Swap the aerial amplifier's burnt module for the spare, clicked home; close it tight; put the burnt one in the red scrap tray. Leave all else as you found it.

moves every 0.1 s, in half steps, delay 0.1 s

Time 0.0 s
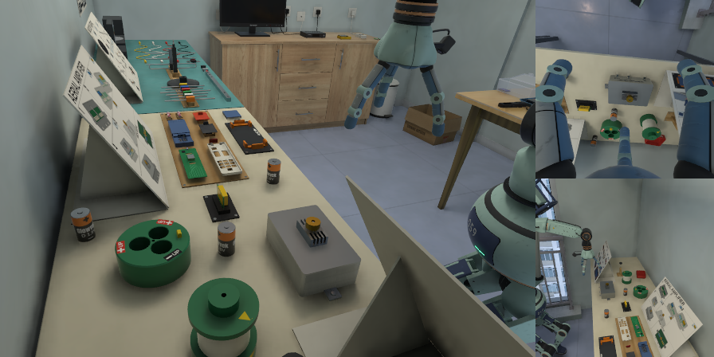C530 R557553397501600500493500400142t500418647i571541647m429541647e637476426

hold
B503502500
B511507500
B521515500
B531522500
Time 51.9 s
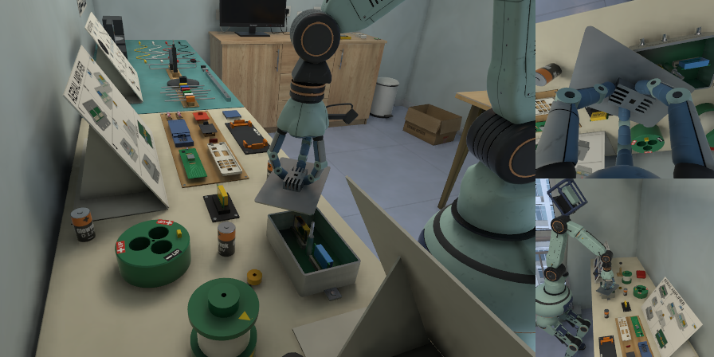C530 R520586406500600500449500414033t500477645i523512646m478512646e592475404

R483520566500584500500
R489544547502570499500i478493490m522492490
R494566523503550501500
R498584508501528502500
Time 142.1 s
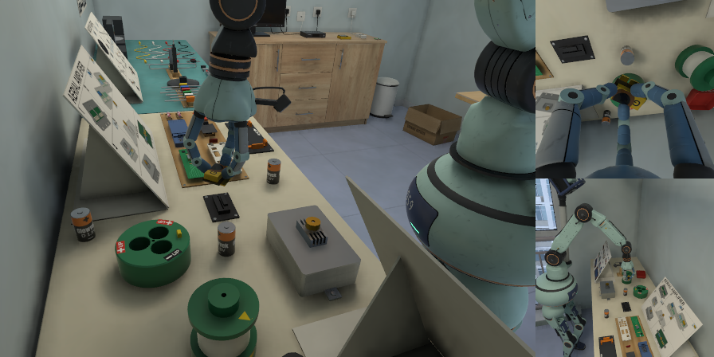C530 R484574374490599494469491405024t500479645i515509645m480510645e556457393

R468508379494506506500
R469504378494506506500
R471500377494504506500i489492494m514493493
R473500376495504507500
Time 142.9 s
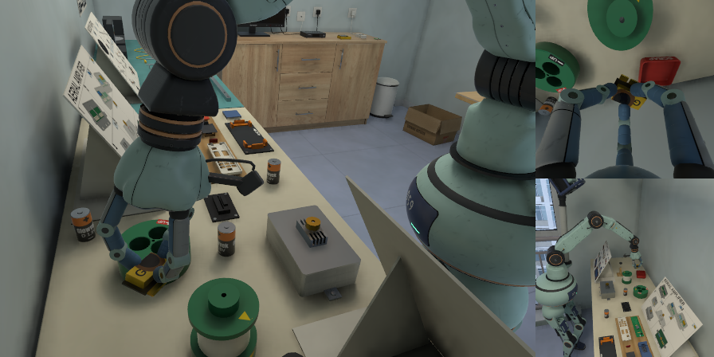C530 R472575320483598488463483409024t500480645i516508645m481510645e548474368

R472520388496504505500
R473538401496502505500
R475566432
R479584461496502502500
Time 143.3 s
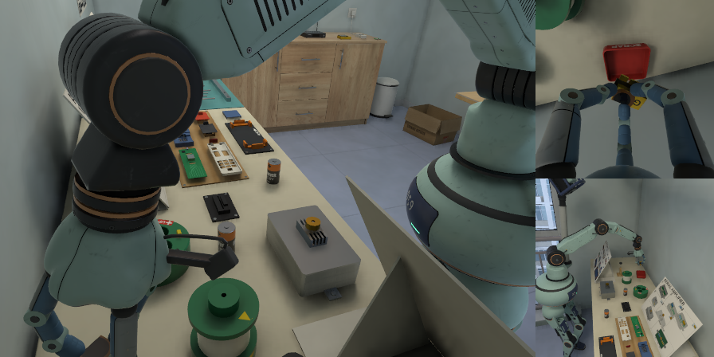C530 R466584299480597487462480410024t500480645i516508645m481510645e543491355

R486574482
R490550494
R495524498i488494495m513491494
R498508501
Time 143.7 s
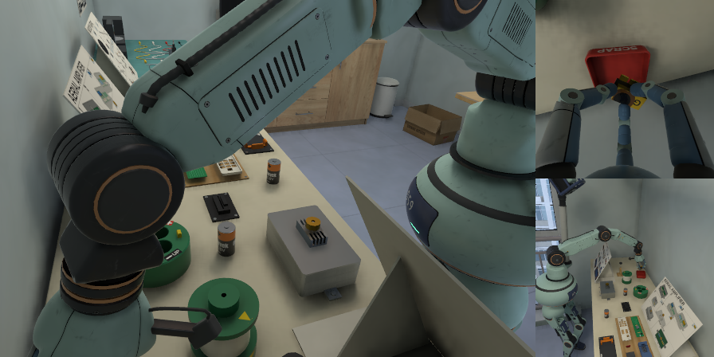C530 R464596296480597486461479410024t500480645i516508645m481510645e540500353

hold
hold
R494522506
R490544510
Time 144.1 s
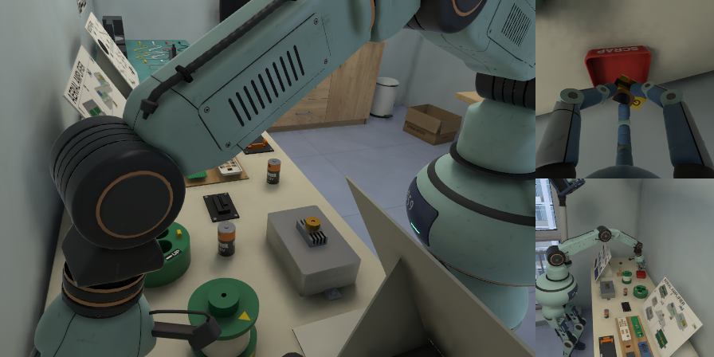C530 R463597297480597486461479410024t500480645i516508646m481510645e540501353

R490556507
R493556504
R496546500
R497528499499500503500
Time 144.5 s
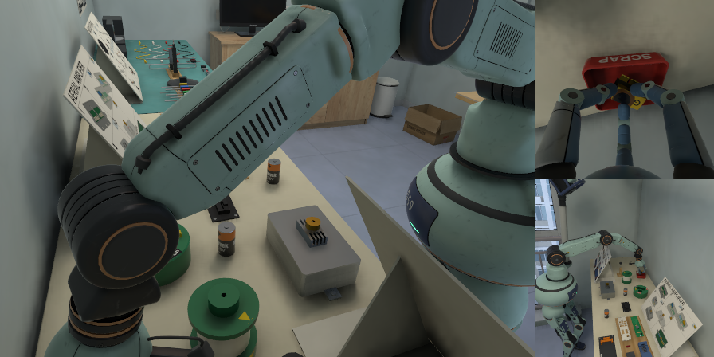C530 R462609298480597486461479410024t500480645i516508646m481510645e537509352

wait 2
R500500500
hold
Rt500508496i491495495m510494495
Rt500503499i497498499m504498499
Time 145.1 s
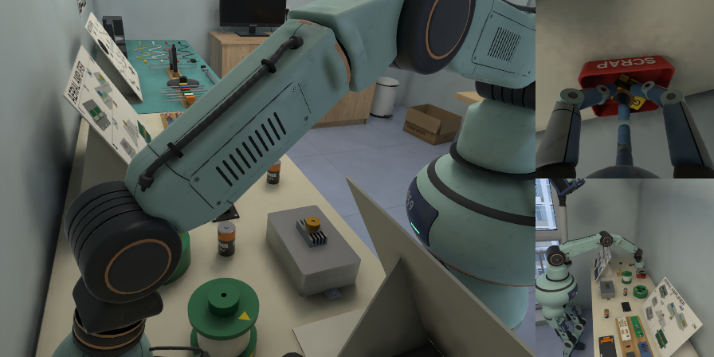C530 R461610298479597486462478410024t500480645i516508646m481510645e537510352

R500496500t500499500i501501500m499500500
R500494500t500497500i503502500m497501500
R500490500t500495500i504502500m496502500
R501478502t500481500i518511500m485510500
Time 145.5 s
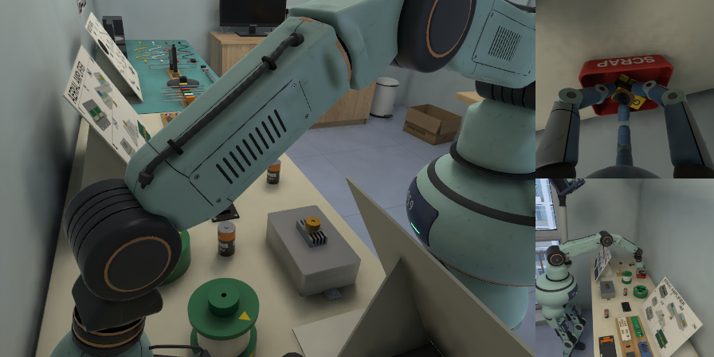C530 R461609298479597486462478410030t500476645i518510646m478511646e537509352

R501460502t500471501i526516501m476515501
R505436504502500499500t500468501i530518501m473517501
R511418508503500496500m481512500
R529410521504500491500i512507499
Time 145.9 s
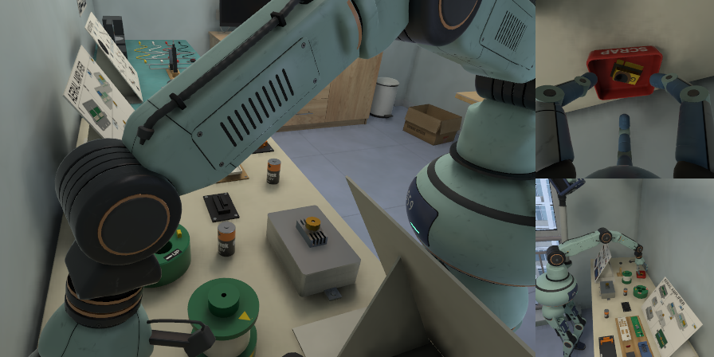C530 R463596299480597486462479410095t500443647i547527648m452527647e540499354

R547410534509500486500
R561414542513500482500
R567420546515500481500
R565428545513500482500
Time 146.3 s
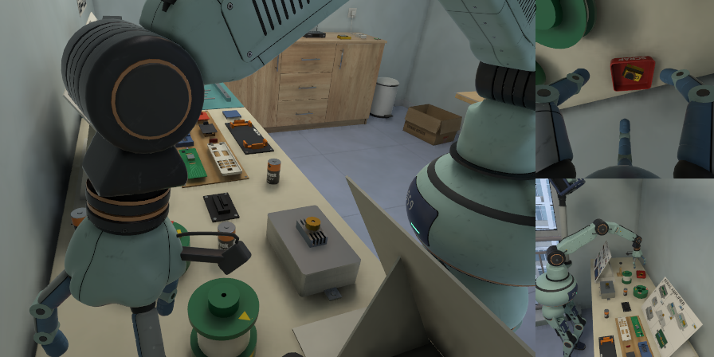C530 R475577307490599494460491409103t500440647i552530646m449530647e546482359

R558434542511500483500
R546452532509500486500
R529470521
R514486509503500496500
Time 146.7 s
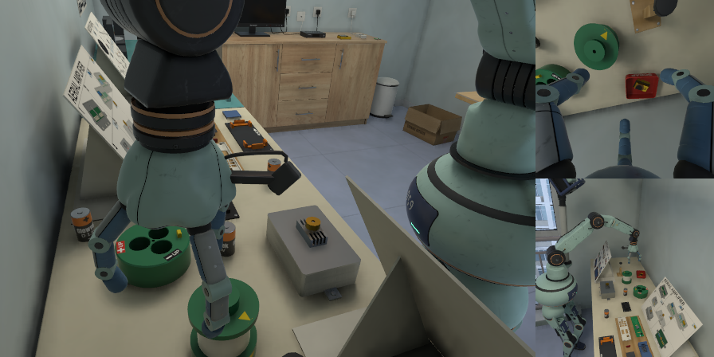C530 R485567314498600499459498409104t500440647i552530646m449530647e551474362

R504496503
R500500500
hold
hold
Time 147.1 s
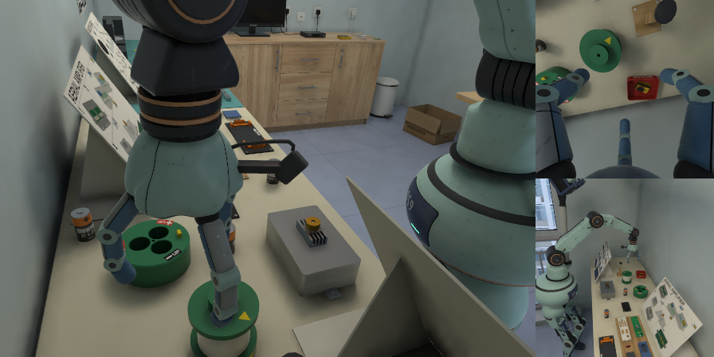C530 R486566315499600500459500409104t500440647i552530646m449530647e552472363

hold
hold
hold
hold
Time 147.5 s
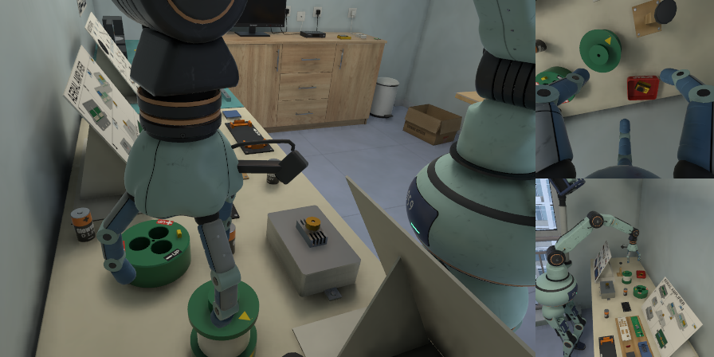C530 R486566315499600500459500409104t500440647i552530646m449530647e552472363

hold
hold
hold
hold
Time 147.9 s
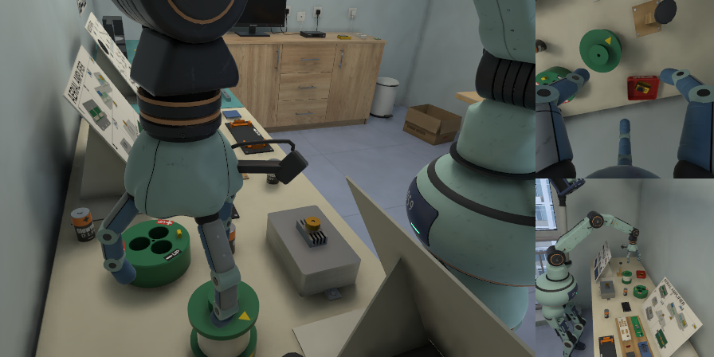C530 R486566315499600500459500409104t500440647i552530646m449530647e552472363

done
